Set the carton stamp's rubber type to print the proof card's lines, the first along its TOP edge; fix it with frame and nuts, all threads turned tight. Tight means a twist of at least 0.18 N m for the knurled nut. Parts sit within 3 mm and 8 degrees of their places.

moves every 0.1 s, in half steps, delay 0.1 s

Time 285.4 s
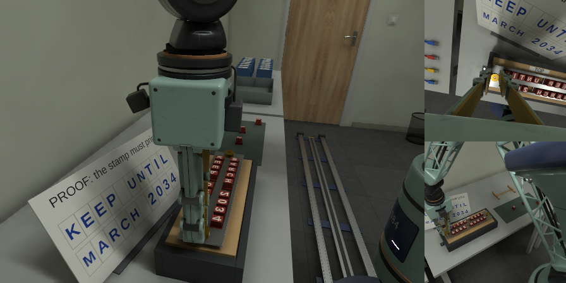C526 R495577332500600501514499599023e566400351

R498500499499498502504
hold
hold
R499500502
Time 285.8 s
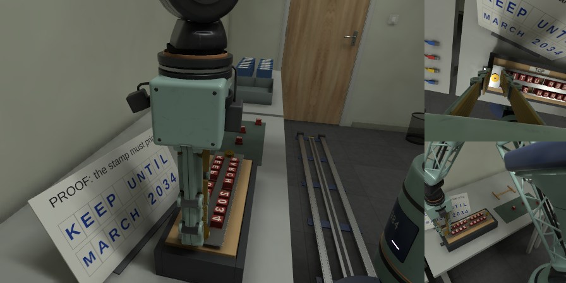C526 R494577332500600500513500599032e566400351

hold
R500500500500498500500
R499500497500472500500
R496498494500438500500
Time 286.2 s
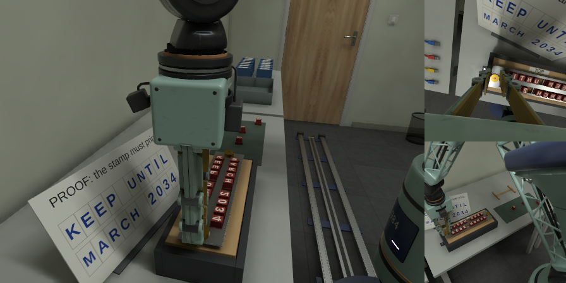C526 R494577332500600500513500599028e566400351

R497498492500422500500
R501500492500418500500
R504502491500418500500
R505500491500418500500
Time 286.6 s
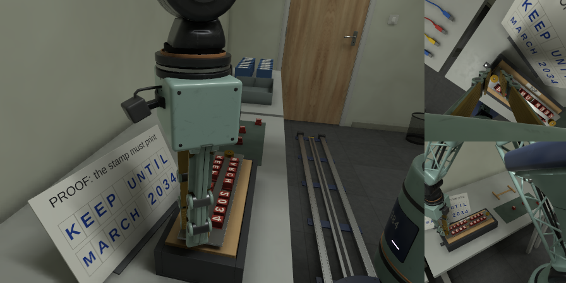C526 R494576331500600500460500592028e566400351

R507500492500418500500
R507500494500418500500
R508500497500418500500
R508500497500418500500
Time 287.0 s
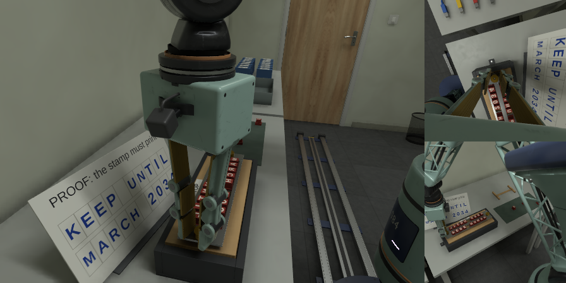C526 R495576329500600500414500551028e566400350

R509500499500418500500
R509500499500420500500
R510498502500420500500
R509500504500422500500
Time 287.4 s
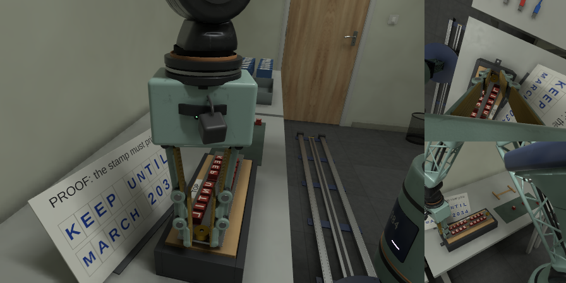C526 R497576328500600500400500491028e568399350

R507502505500422500500
R507500505501422498500
R507500505501422498500
R503500508500422500500
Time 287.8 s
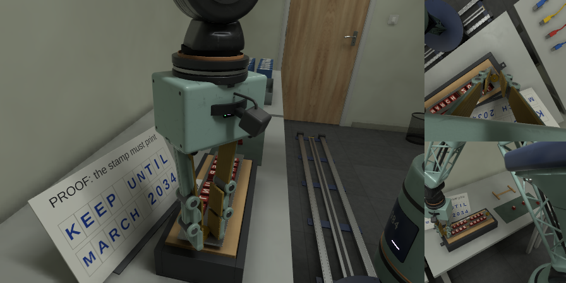C526 R499576329500600500423500436028e569399350

R501500509500422500493
R500500506500442500500
R499500502500474500500
R497500501500494500492
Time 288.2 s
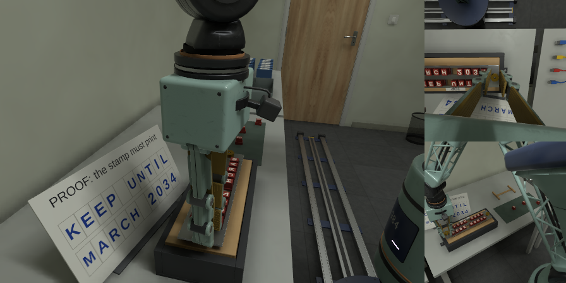C526 R499576331500600500467500405025e569398351

R498500499
R496500499500522500500
R495500496500554500500
R496502494500574500500
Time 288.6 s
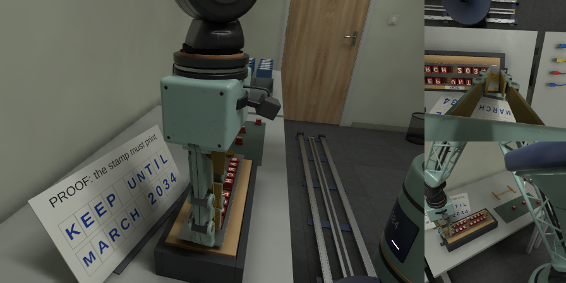C526 R499576331500600500464500407025e568398351

R494502493500580500500
R493502495499582502500
R493502497499580502500
R493502497499580502500
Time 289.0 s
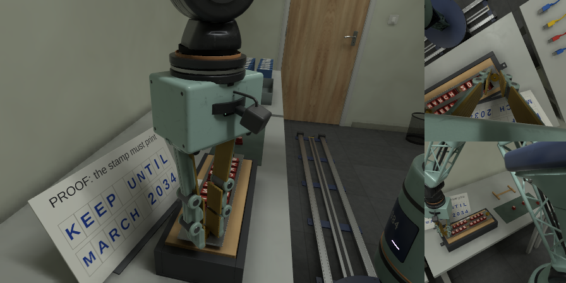C526 R498576330500600500419500442025e568399350

R492502499499580502500
R492502499499580502500
R491502501499580502500
R491502501499580502500
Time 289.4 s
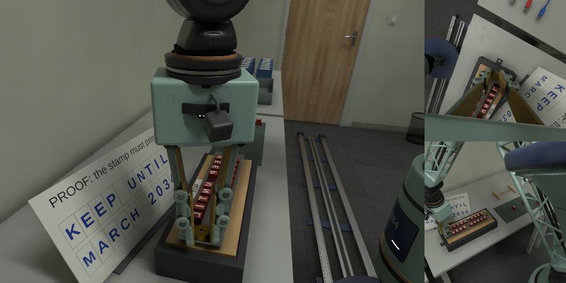C526 R497576329500600500400500498025e567399350

R492502503499580502500
R492502503500582500500
R492502503500582500500
R494502504502582501500
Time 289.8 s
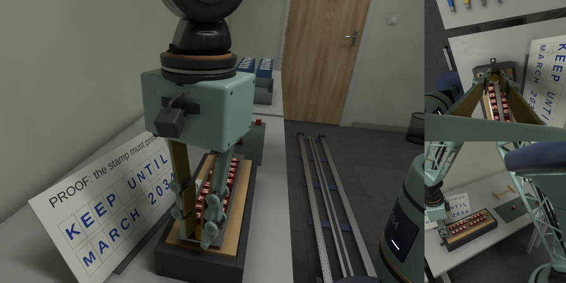C526 R496576330500600500417501556025e566400350

R495500507501582503500
R495500507501582503500
R497500507502582501500
R497500507502582501500
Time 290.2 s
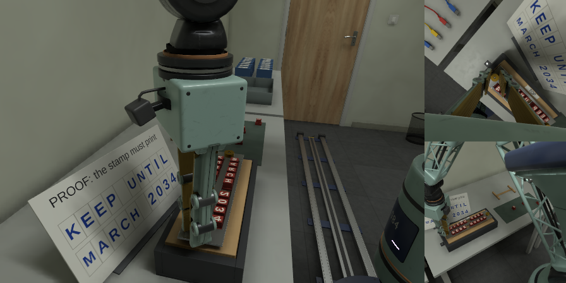C526 R495576331500600500466500594025e566400351

R498500506502570501500
R499500504502538501500
hold
hold
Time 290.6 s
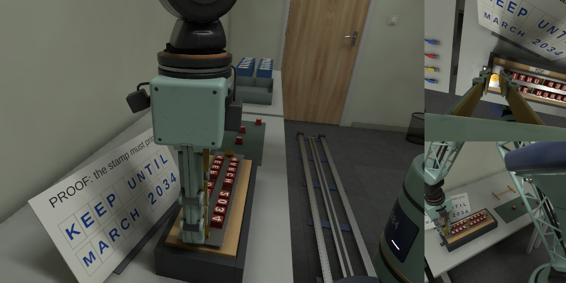C526 R494577332500600500513500599025e566400352

R498500499501498503510
R498500499499498502503
hold
R499500497500472500500
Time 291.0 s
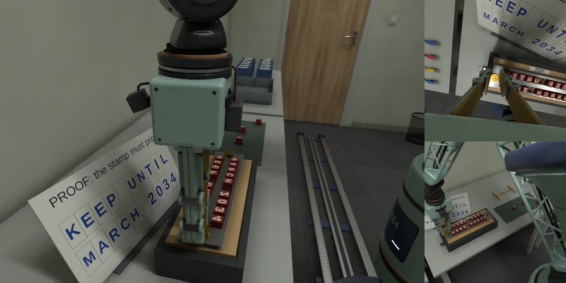C526 R494577332500600500513500599029e566400351

R498500495502438501500
R497500492500420500500
R499500491500418500500
R504500491500418500500
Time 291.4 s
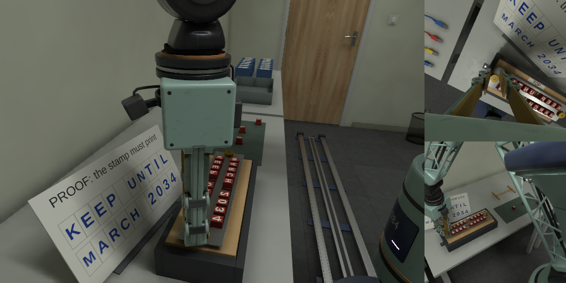C526 R494577331500600500475500597028e565400351

R505500491500420500500
R507500494500420500500
R508500495500420500500
R508500495500418500500
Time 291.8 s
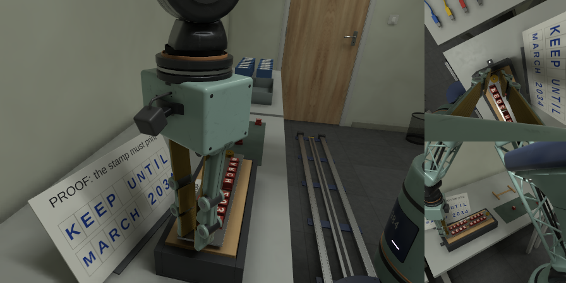C526 R495577329500600500424500565028e566400350

R508500497500418500500
R507500498498420499500
R507500503498422499500
R506500507500424500492
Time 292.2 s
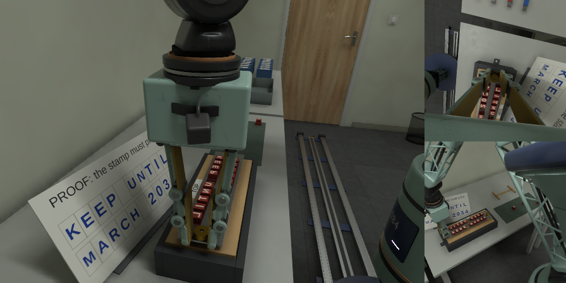C526 R497577328500600500400500508028e567400349

R505500504500446500500
R504500501500478500500
hold
R498500499
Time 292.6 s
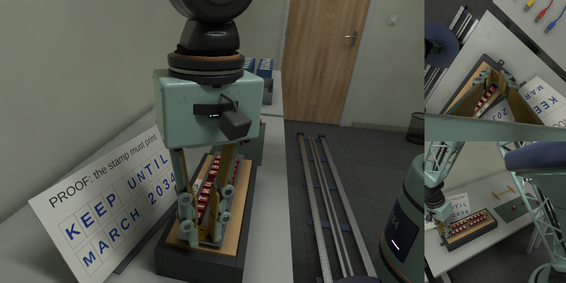C526 R498576329500600500405500469024e568399350

R496500500500524500495
R494500500500558500500
R492500499500578500500
R491500501500582500500
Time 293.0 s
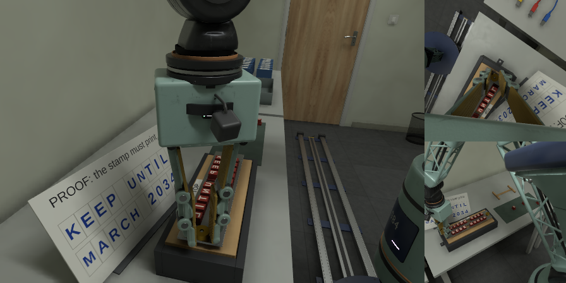C526 R497577329500600500401500489023e567399350

R493500502499582502500
R492500503501582503500
R492500503501580503500
R494500504502580501500
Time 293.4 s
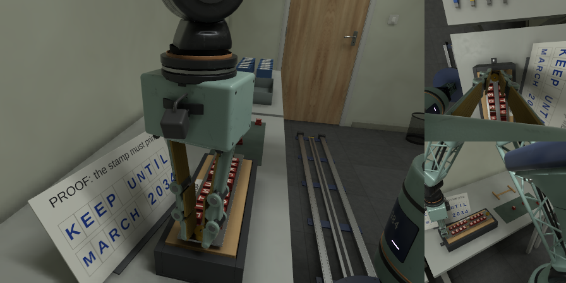C526 R496577330500600500413500550023e566400350

R494500504500580500500
R495500507500580500500
R495500507502580501500
R497500507502582501500
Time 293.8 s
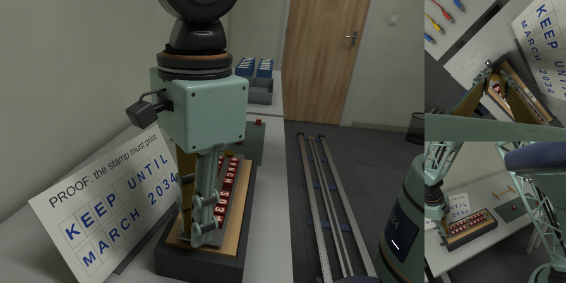C526 R495577331501600500458501591023e566400351

R498500506502580501500
R499500504501556503500
R499500502501524503500
hold
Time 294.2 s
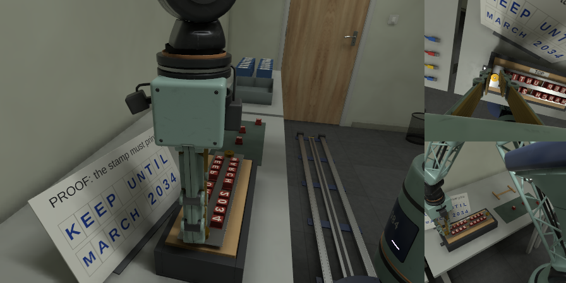C526 R494577332500600500511500599023e566400351

hold
R498500499501500498510
R498500499500500500504
hold
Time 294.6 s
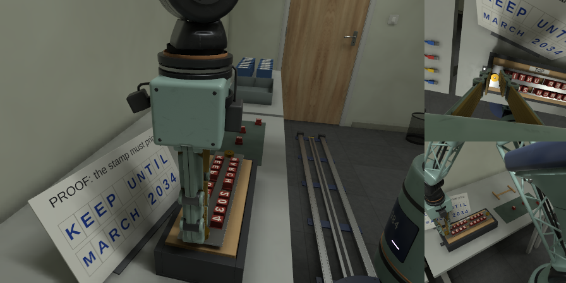C526 R494577332500600501514499599023e566400351

hold
R500502500500488500500
R499500497500458500500
R497500492500430500500
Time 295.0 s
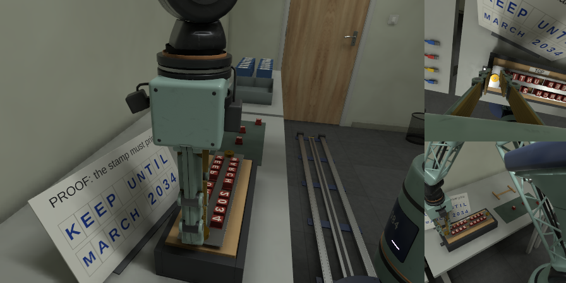C526 R494577332500600500510500599028e566400351

R499498491500418500500
R501500492500418500500
R504500491500418500500
R505500491500418500500
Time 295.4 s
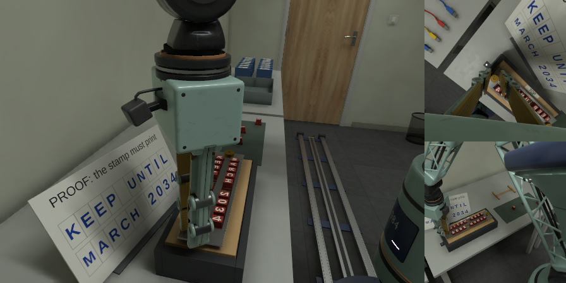C526 R494576330500600500454500589028e566400350

R507500494500418500500
R508500497500418500500
R508500497500418500500
R510500497498420499500
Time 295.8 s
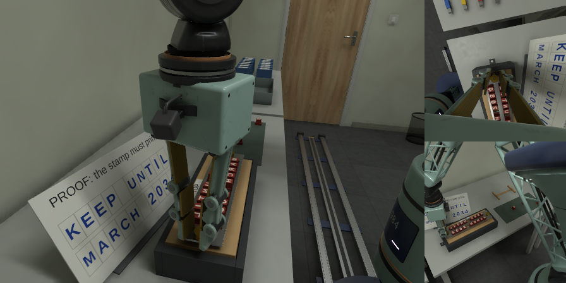C526 R495577329500600500411500545028e566400350

R509500499498420499500
R508500501500420500500
R508500501500422500500
R507500503500422500500
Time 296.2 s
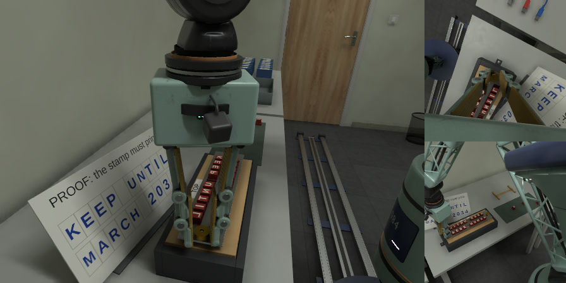C526 R497577329500600500401500485028e568399350

R509500505500420500500
R506500507500420500500
R503500508501422498500
R501500509501422498487
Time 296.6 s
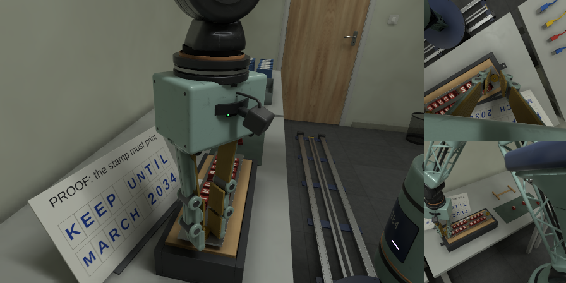C526 R499577329499600500428499431028e569399350

R500500506500446500500
R499500502500478500500
hold
hold
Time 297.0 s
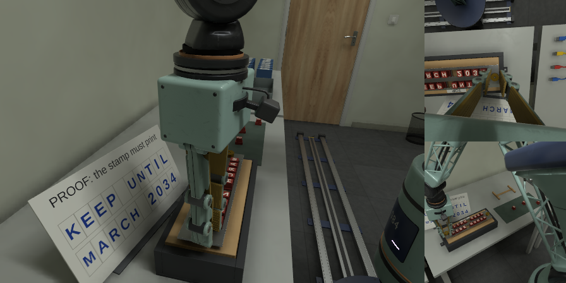C526 R499577331500600500460500408025e568399351

R499500497500526500500
R498502495500558500500
R496502494500576500500
R494502493500580500500
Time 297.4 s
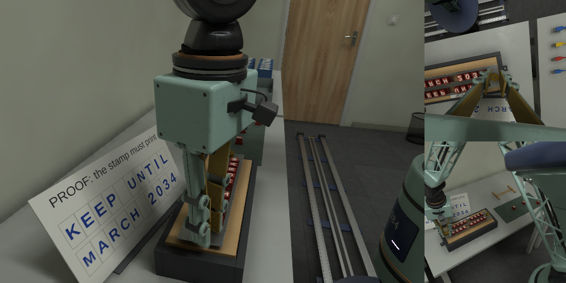C526 R499577330500600500441500419025e568399351

R493502495498582499500
R493500495497580501500
R493500497499580502500
R493502497499582502500
